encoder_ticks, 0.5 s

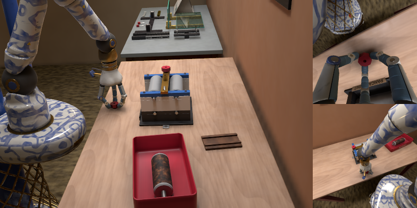R joints -17 18 40 134 -21 34 19, 253 258 21, 1 0 -100, 59 81 0, 31, tips 0 -25 147, 20 12 147, -20 12 147. Torso joints 467. Base. Camera 934 -811 627, -38 81 -44, 92 39 -6
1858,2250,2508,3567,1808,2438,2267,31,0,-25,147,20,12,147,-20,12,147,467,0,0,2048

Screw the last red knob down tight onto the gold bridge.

1874,2234,2524,3563,1830,2455,2245,13,0,-11,141,3,1,137,-3,2,139,467,0,0,2048
